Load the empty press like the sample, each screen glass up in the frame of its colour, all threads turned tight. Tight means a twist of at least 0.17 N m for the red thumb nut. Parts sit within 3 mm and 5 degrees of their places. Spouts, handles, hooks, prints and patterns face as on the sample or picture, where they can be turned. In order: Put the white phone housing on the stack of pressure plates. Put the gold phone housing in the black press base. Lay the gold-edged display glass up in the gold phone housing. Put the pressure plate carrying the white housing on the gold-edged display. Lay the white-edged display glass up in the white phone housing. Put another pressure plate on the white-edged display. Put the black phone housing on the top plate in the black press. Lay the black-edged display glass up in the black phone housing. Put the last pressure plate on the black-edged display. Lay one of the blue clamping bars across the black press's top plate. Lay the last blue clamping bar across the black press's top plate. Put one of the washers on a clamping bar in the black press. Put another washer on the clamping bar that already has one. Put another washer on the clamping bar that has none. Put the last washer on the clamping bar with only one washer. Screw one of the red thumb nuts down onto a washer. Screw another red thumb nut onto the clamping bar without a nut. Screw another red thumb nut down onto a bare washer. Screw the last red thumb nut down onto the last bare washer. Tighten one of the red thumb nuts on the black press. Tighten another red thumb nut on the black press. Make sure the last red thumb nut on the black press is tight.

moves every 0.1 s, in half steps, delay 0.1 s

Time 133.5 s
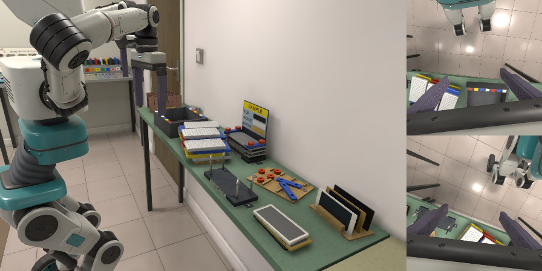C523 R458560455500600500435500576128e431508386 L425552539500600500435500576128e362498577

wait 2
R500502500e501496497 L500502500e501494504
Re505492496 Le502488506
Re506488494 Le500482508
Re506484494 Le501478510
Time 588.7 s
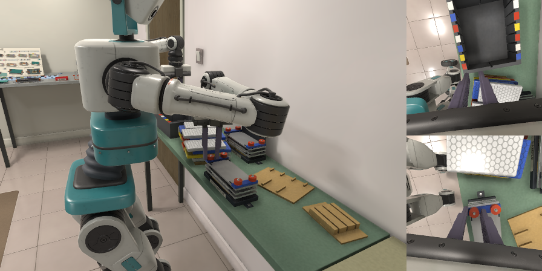C523 R508605463500600500600500505031e535544393 L469583557500600500590500544023e403530590

R500500500499616498500
R500500500499614498500
R500500500500614500500
R500500500500616500500
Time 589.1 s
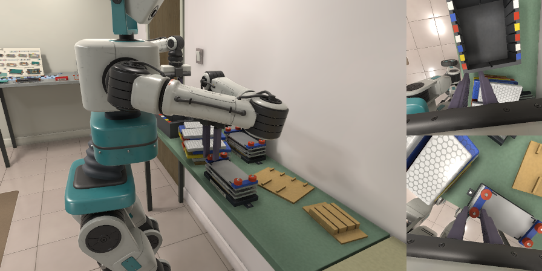C523 R508605463500600499569499427031e535545393 L469583557500600500590500544023e403530590

R500502500500616500500
R500500500500614500500
R500500500500614500500
R500500500500612500500
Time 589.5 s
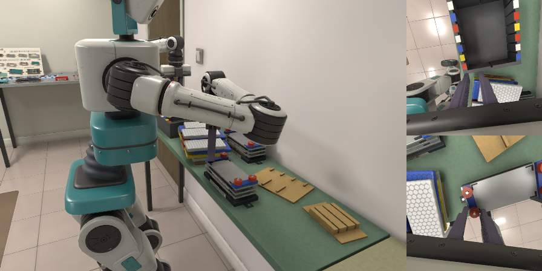C523 R508605463499600500489500401031e534548393 L469583557500600500590500544023e403530590

R500500500500600500500e498504501
R500500500500580500489
R500500500500548500500
R500500500498522501500
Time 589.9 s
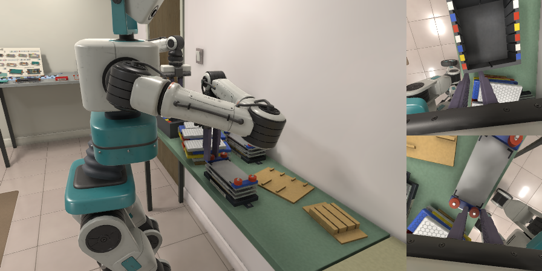C523 R508605463499600500425500434031e533550393 L469583557500600500590500544023e403530590

R500500500
R500500500500502500500
hold
R500500500500500500494
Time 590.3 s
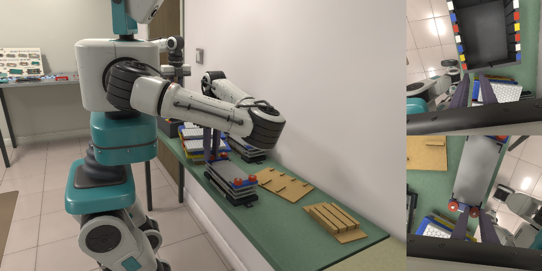C523 R508605463499600500419500442024e533551393 L469583557500600500590500544023e403530590

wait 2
R500500500500468500500
R500500500500432500500
R500500500500406500500
R500500500500392500500
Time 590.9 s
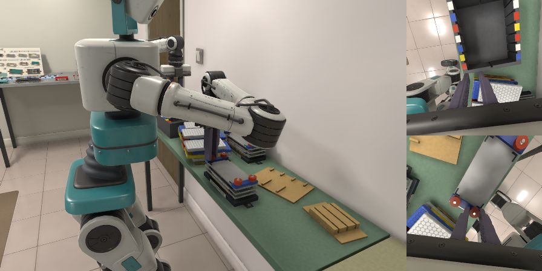C523 R508605463499600500442500418024e533550393 L469583557500600500590500544023e403530590

R500500500500386500500
R500500500500384500500
R500500500500382500500
R500500500500382500500
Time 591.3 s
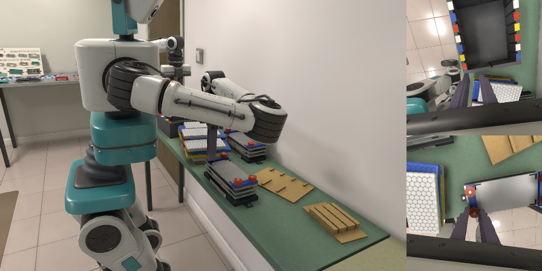C523 R508605463500600500524500403024e534547393 L469583557500600500590500544023e403530590

R500500500500384500500
R500500500500384500500
R500500500500382500500
R500500500500382500500
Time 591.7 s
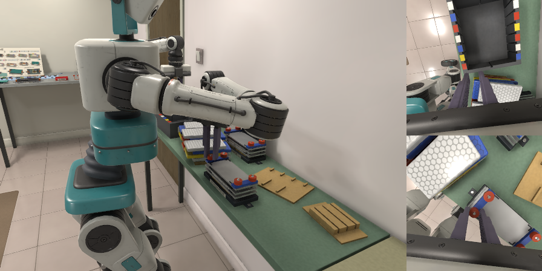C523 R508605463500600500590500456024e535545393 L469583557500600500590500544023e403530590

R500500500500384500500
R500500500500384500500
R500500500500382500500
R500500500500382500500e502484499
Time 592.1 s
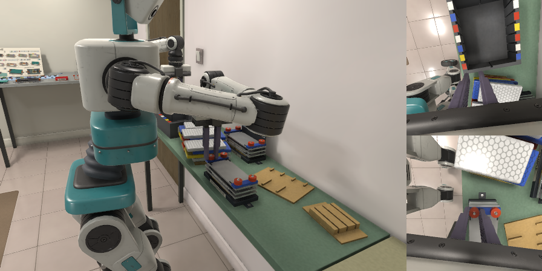C523 R508605463501600500591499541024e535543393 L469583557500600500590500544023e403530590

R500500500500384500500
R500500500500384500500
R500500500500382500500
R500500500500382500500
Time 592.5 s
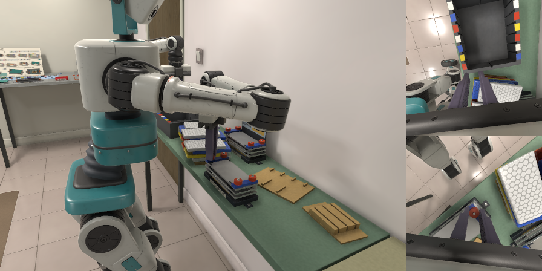C523 R508605463501600501526499596024e535540393 L469583557500600500590500544023e403530590

R500500500500384500500
R500500500500384500500
R500500500500382500500
R500500500500382500500
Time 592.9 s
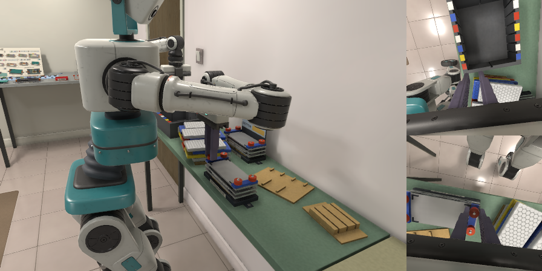C523 R508605463500600501443499582024e535539392 L469583557500600500590500544023e403530590

R500500500500384500500
R500500500500386500510
R500500500500398500507
R500500500500420500500
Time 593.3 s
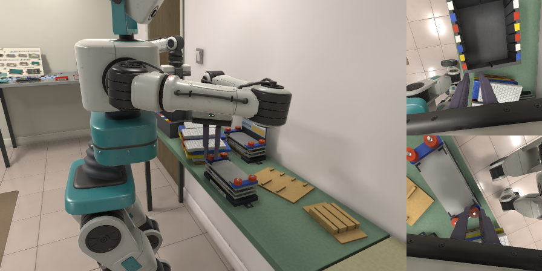C523 R508605463500600501401499510024e535538392 L469583557500600500590500544023e403530590

R500500500500460500500
R500500500500500500500e501490502
R500500500500538500500e500496500
R500500500500566500500
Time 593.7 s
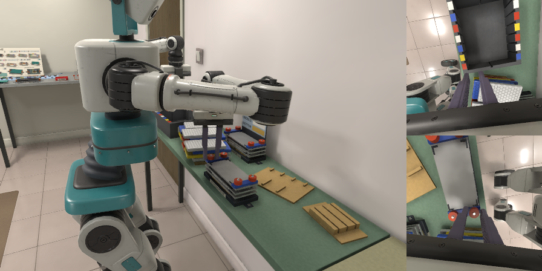C523 R508605463500600500400500491031e536536392 L469583557500600500590500544023e403530590

R500500500500590500500
R500500500500606500500
R500500500500614500500
R500500500500616500500
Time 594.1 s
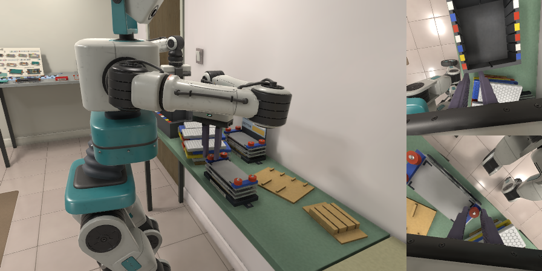C523 R508605463500600501418499557031e535538392 L469583557500600500590500544023e403530590

R500500500500616500500e500504500
R500500500500614500500
R500500500500614500500
R500500500500616500500
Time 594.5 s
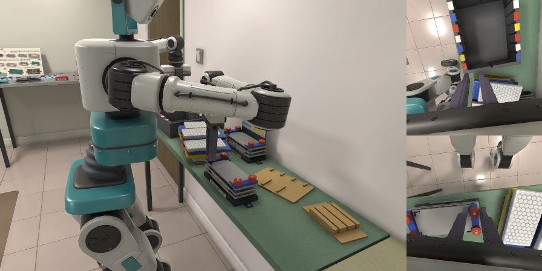C523 R508605463500600501490499599031e535539392 L469583557500600500590500544023e403530590

R500500500500616500500
R501500502500614500500e501504497
R500500500500614500500
R500500500500616500500
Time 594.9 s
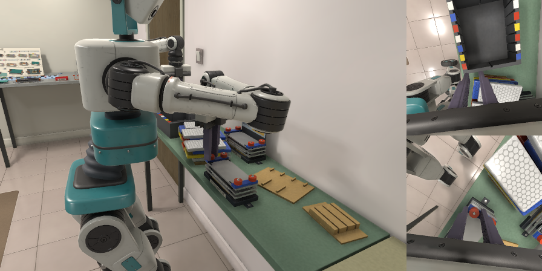C523 R508605463501600500569500572031e535541393 L469583557500600500590500544023e403530590

R500500500500616500500
R500500500500614500500
R500500500500614500500
R500500500500616500500
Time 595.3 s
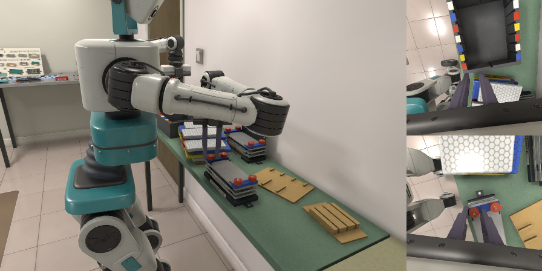C523 R508605463500600500600500494031e535543393 L469583557500600500590500544023e403530590

R500500500500616500500
R500500500500616500500e499504498
R500500500499614498500
R500500500499614498500
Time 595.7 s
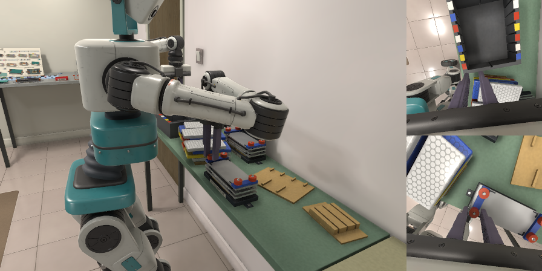C523 R508605463500600500560500420031e535545393 L469583557500600500590500544023e403530590

R500500500500616500500
R500500500500616500500
R500500500500614500500
R500500500500612500500
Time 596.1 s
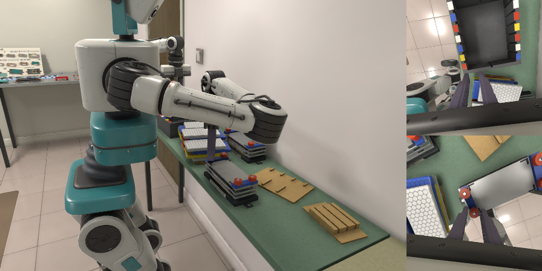C523 R508605463500600500478500402031e534547393 L469583557500600500590500544023e403530590

R499502498500600500500
R500500500500580500489
R500500500500548500500
R500500500500522500500
